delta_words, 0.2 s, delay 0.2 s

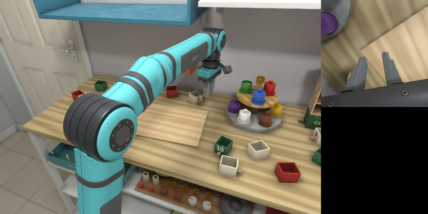R 173 495 811, 1 100 -1, -65 0 -76, 28. Camera 641, -3 57 82, 100 6 0

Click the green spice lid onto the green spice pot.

R left 117 down 24 away 25 tipaway 0
